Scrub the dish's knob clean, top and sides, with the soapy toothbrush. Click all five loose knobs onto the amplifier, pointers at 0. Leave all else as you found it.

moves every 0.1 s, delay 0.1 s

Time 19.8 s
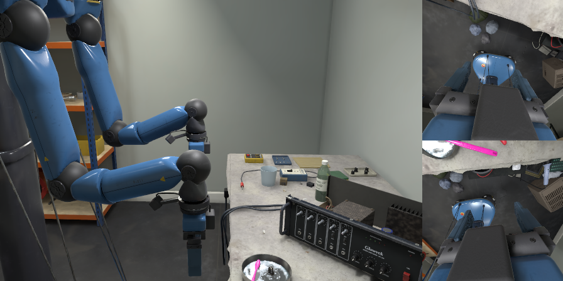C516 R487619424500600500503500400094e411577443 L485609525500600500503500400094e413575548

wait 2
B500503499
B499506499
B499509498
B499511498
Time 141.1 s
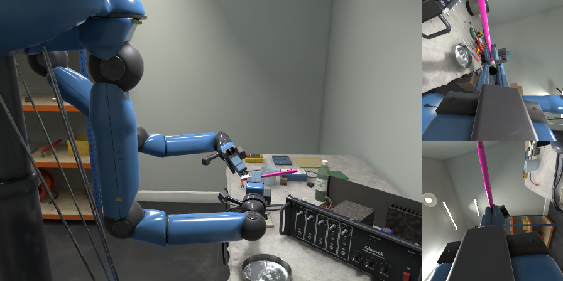C516 R534598502518481596503598519006e445599438 L524598506530517406460413471018e431577536

R487501497 L500501499507505477500
R497500500 L500500499507505477500
R513497504 L499499500507504477500
R503499502 L500500500507504477500
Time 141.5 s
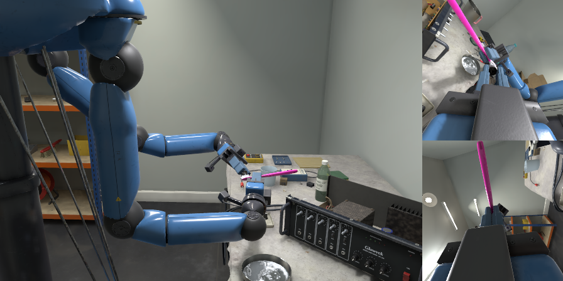C516 R534598502518481596503598519006e445599438 L524598505530517406434433467018e431577536

R487501498 L501501499507504477500
R496500500 L500500499507504477500
R513498503 L499499499507504477500
R503499501 L500500499507504478500
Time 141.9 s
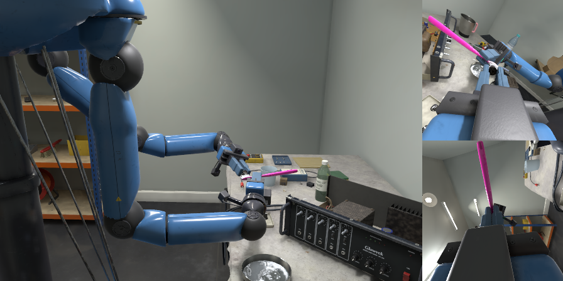C516 R534598502518481596503598519006e445599438 L524598506530517406411468466018e431577536

R487501498 L501501499507504478500
R496500500 L500500499507504477500
R512497504 L499499499507504476500
R503499502 L500500499507504477500
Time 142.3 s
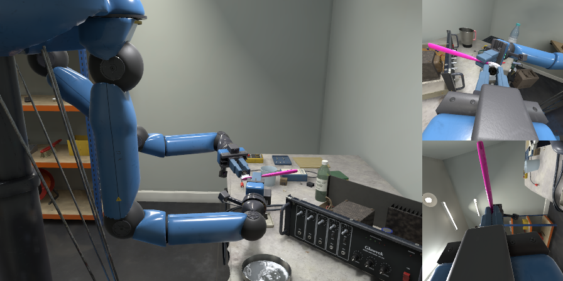C516 R534598502518481596503598519006e445599438 L524598506530517406405500470018e431577536

R487501498 L501501499507505478500
R497500500 L501500499507504477500
R513498504 L499499499507504477500
R502499501 L499500499507504477500
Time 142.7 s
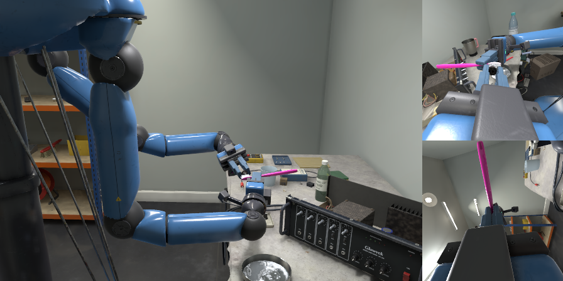C516 R534598502518481596503598519006e445599438 L524598506529517406409536478018e431577536

R486501498 L501501499507504477500
R497500500 L501500499507504477500
R513498504 L500499499507504477500
R503499502 L500500499507504477500
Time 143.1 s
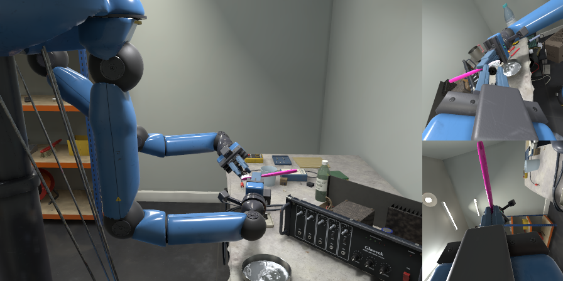C516 R534598502518481596503598519006e445599438 L524598506530517406427567489018e431577536

R487501498 L500500499507505477500
R495500500 L500499499507504477500
R512498503 L499499499507504479500
L500500499504503487500
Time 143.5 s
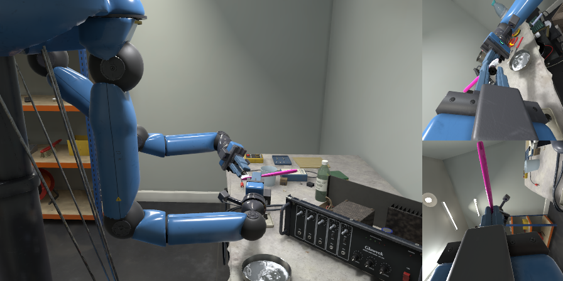C516 R534598502518481596503598519006e445599438 L524597506530517406459591504018e431577536

R503500500
R503501495 L501500499
R508501491 L499499499500499500500
R507500493
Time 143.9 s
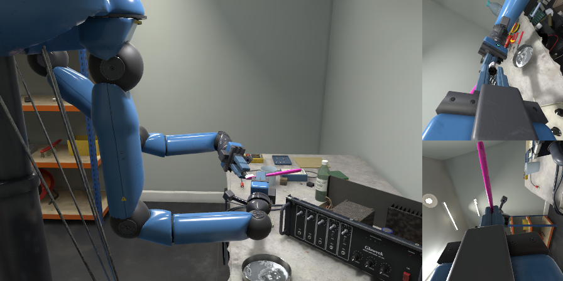C516 R538598502518481596503598519006e448599438 L524598506529518406470595508018e432576536

hold
hold
hold
R494499501497503500500 L500500500
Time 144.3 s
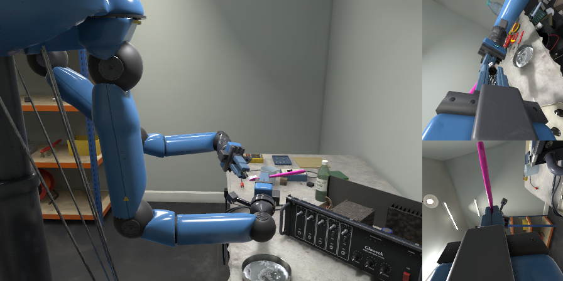C516 R539598500518481596503598519006e450599438 L524598505530518406470595508018e431577536

R489498500494506499500
R490497498490508498500
R494497497487508498500
R497497496485508497500
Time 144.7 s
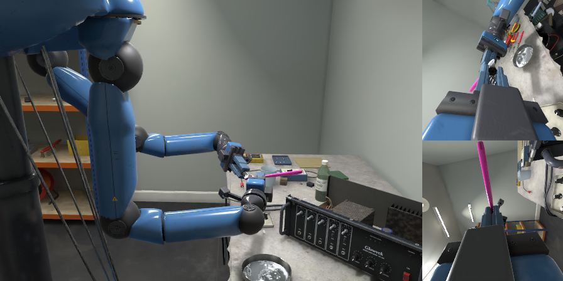C516 R536597500527492596507600506006e442599437 L524598505530518406470595508018e431577536

R499497496484508497500
R499496497484508497500
R498495497484508497500
R497496497485508497500
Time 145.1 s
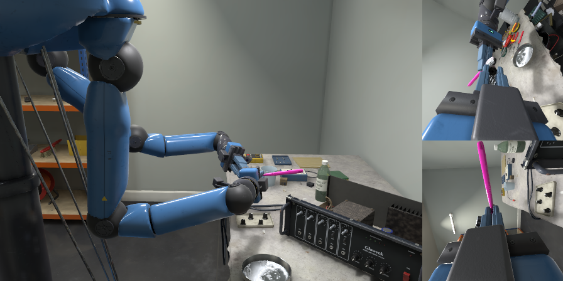C516 R535596499539514591511598481006e434598437 L524598505530518406470595508018e431577536

R498496497485508497500
R498496498484508497500
R498496499484509497500
R498496500484509497500
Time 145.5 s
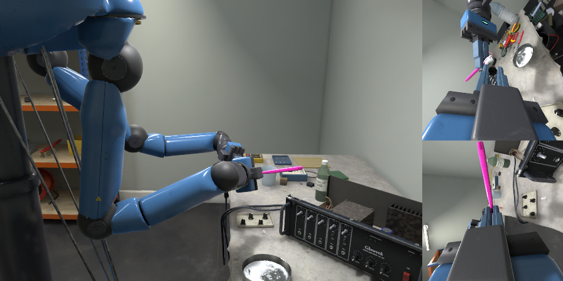C516 R534594497551532580511590457006e430597434 L524598505530518406470595508018e431577536

R498496500484508497500
R498496500484508498500
R498496500484508498500
R499497500484508497500
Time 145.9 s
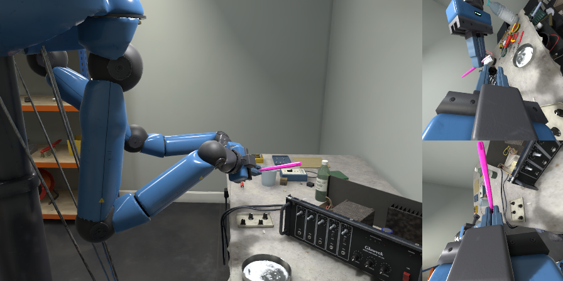C516 R533592498562547563508576436006e430597431 L524598505530518406470595508018e431577536

R499498501484509497500
R498497501484509498500
R498497501484509498500
R499498501484509498500
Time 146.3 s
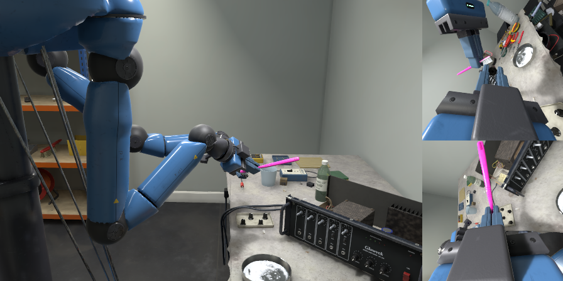C516 R533591498570556545502560420006e436598430 L524598505530518406470595508018e431577536

R499498502484508498500
R499498502487507498500
R499499501490506498500
R500502501494503499500
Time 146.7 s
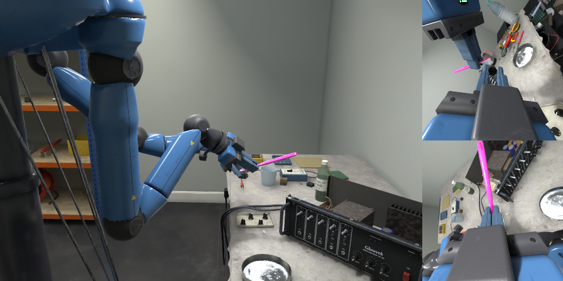C516 R532590499577561520493540409006e444599435 L524598505530518406470595508018e431577536

R500505501 L500500500499500503500
R496506500501500498500 L500500500494497519500
R493505499502501496500 L500499500489493536500
R502496500502501495500 L499499500487492543500
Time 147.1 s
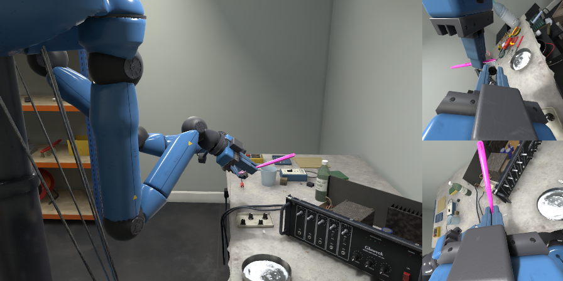C516 R531592499578560517491537408006e444599435 L524598506530517406458591503018e431577536

R511490501501500495500 L499499500487492544500
R501498500501501495500 L500500500487492545500
R489508498502501494500 L500500500486492545500
R496501498502501494500 L499499499486492544500
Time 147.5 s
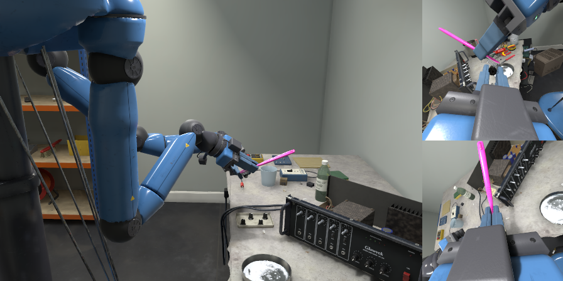C516 R532591499582554517493540409006e443599433 L524598506530518406412544480018e431577536

R508490500501501495500 L498499499487492544500
R501497500501501495500 L499500499486492544500
R490508499502501494500 L500500500486492544500
R497502500502501494500 L500499500486492544500
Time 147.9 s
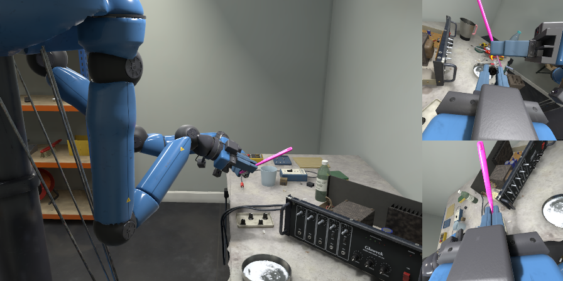C516 R531591499587546517495543410006e441598429 L524598506530517406412466465018e431577536

R508490500502501495500 L499498499486492545500
R501498499501501495500 L498499499486492545500
R491509499501501494500 L499500499486493544500
R497502500501501495500 L499498499485493544500
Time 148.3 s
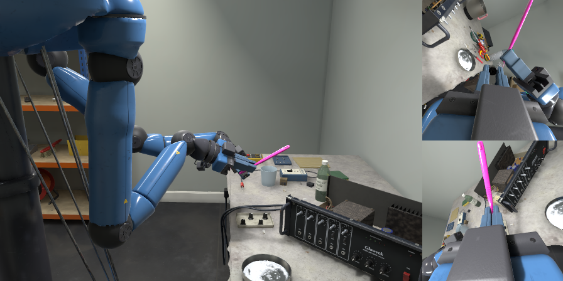C516 R531590499590539517497545411006e439598426 L524598506531518407452418469018e431577536

R508490500502501495500 L499498499486492545500
R502498500502501495500 L498499499486492545500
R491510500502501494500 L499500500486492544500
R497502499501501494500 L499498500486493544500
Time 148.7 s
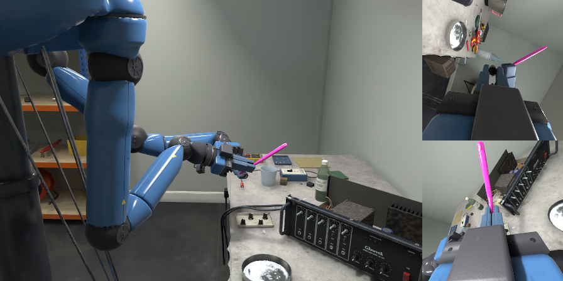C516 R530590498594531517500548412006e438597423 L524598506531518406527404491018e430577536

R507489499501501495500 L499498499486492544500
R501498499502501495500 L499500499486492545500
R492511500502501494500 L499501500486493545500
R498502500501501494500 L500499500486492544500
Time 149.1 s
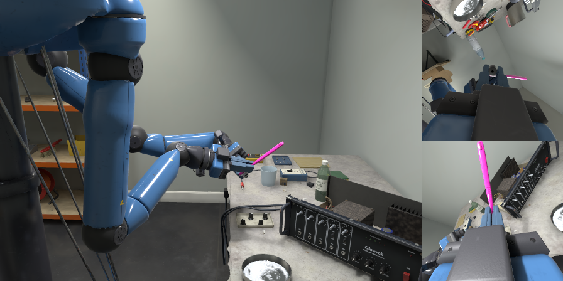C516 R529589498596524516502550413006e437597420 L524598505531517406576436513018e431577536

R506488499502501495500 L500499499486492544500
R501497500502501495500 L499500499486492545500
R492511500502502495500 L499500500487492545500
R497503499501502495500 L499499500487492544500
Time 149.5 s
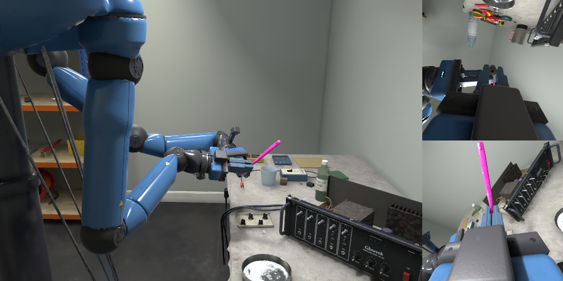C516 R529589498597516516505552415006e437596419 L524598506531517406595502531018e431577536

R506488499501501495500 L500499499486492544500
R501497500502501495500 L499500499486492545500
R493512500502501494500 L498501499486493545500
R497504500501501494500 L499500499486492544500
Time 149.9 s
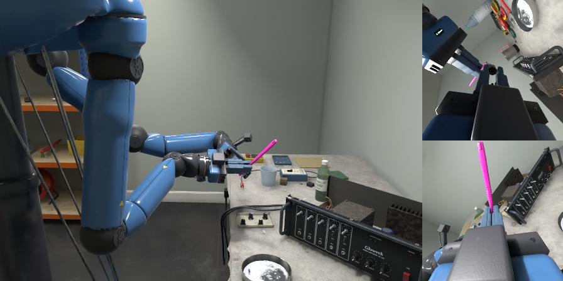C516 R527590498599507514508554416006e437596417 L524598506531518406560573533018e431577536

R504487499501501495500 L499499500487493542500
R503483498501501497500 L499500500492496526500
R499489497 L499500500498499509500
R497494498
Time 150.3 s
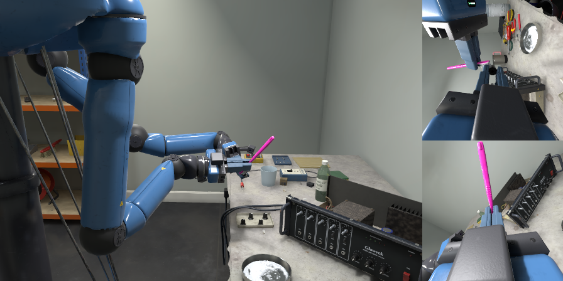C516 R528586497599501513510554417006e437596417 L524597506530517406516596523018e431577536

R498498499
hold
L500500500
R501500498
R502502491500502500500
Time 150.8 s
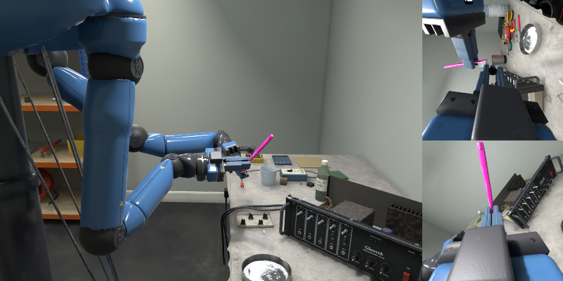C516 R527585497599501513510554417006e437596416 L524597506530518406515596523018e431577536

R504504482500505502500
R506507474503508506500
R506510470508510509500
R504510474511510511500
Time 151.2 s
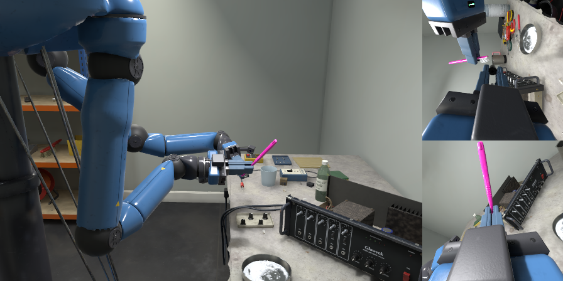C516 R529587489600505506502556417006e435595415 L524598506530518406515596523018e431577536

R503510479511509512500
R502510481512509512500
R502511481512509511500
R501511482511509511500
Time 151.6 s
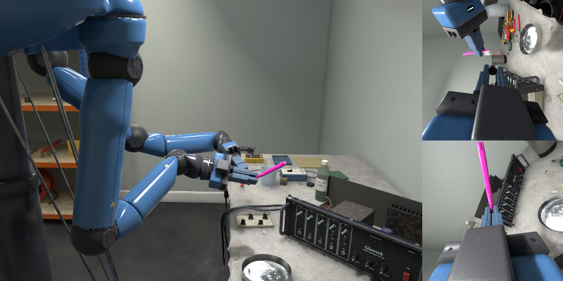C516 R531592479597523494480568429006e433595416 L524598506530518406515596523018e431577536

R500512482511509511500
R500513482511510511500
R500513482511511511500
R500513482511511511500
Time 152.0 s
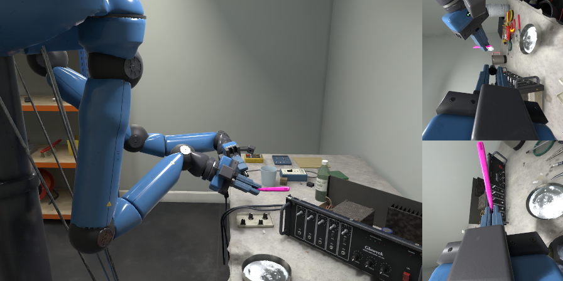C516 R531598471590541486459573446006e431595418 L524598506530518406515596523018e431577536

R499513483511510511500
R499513483511510511500
R499514483510511511500
R498515484510511511500
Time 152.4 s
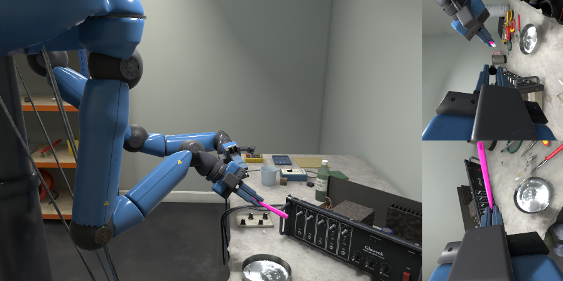C516 R531604463579558481439572466006e430596422 L524598506530518406515596523018e431577536

R498515486510511511500
R498515486510511511500
R498516486510511511500
R497516487511510511500
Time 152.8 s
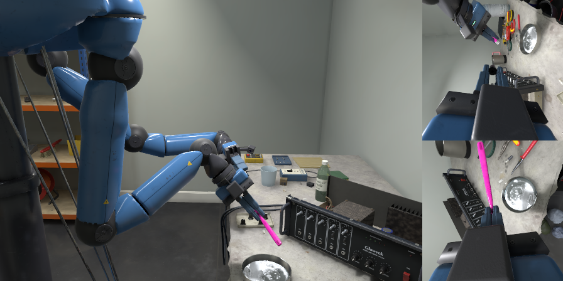C516 R531611457564574479423563489006e431597428 L524598506530518406515596523018e431577536

R497515488511510511500
R497516489510510511500
R497516491510510512500
R497517492511509512500
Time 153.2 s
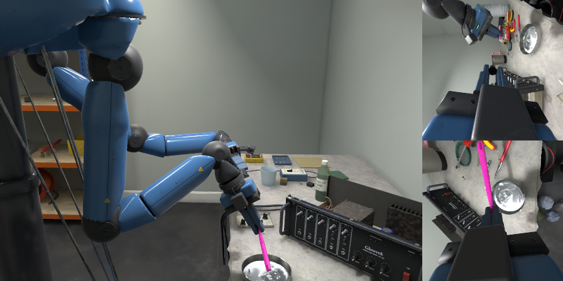C516 R530618451547587484414549511006e434598432 L524598506530518406515596523018e431577536

R497517493511508512500
R497520494510508513500
R496523495508507515500
R495524496504505516500
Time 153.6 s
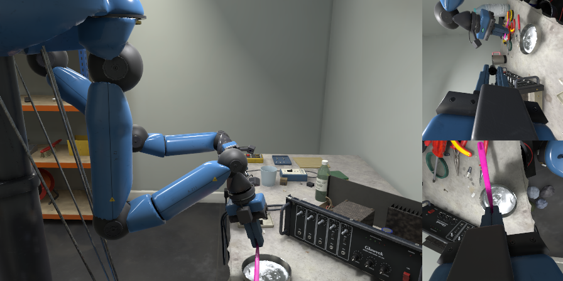C516 R528626448528596494409528529006e439599436 L524598506530518406515596523018e431577536

R496522498500502517500
R497525499499500515500
R497528500499500511500
R498525500499500505500
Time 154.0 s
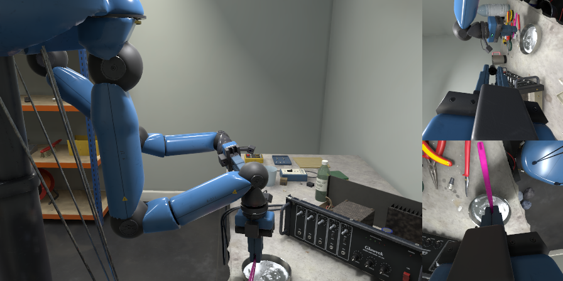C516 R527637447503600495406504534006e448599438 L524598506530518406515596523018e431577536

R499519500
R499514500500500500500
R499510499500500500514
R499507499
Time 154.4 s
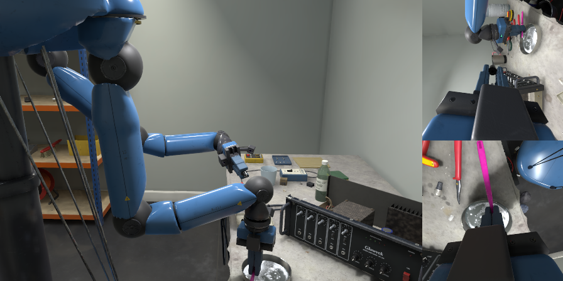C516 R526646447498600494406500534006e450599438 L524598506530518406515596523018e431577536

hold
hold
hold
R500500500
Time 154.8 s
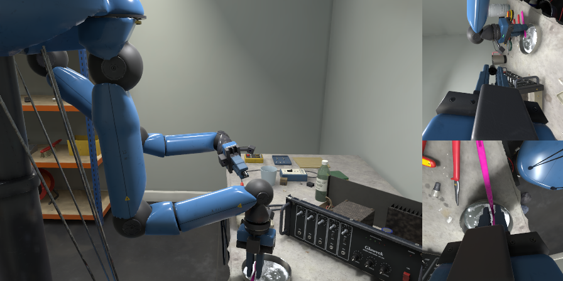C516 R526648447498600493406500534020e449599438 L524598506530518406515596523018e431577536

R500498501501500499508 L500499500500500498500
R501491501501500498500 L500500500503502490500
R502482501501500496500 L499500500506503481500
R503476503505500493500 L499499500506504478500
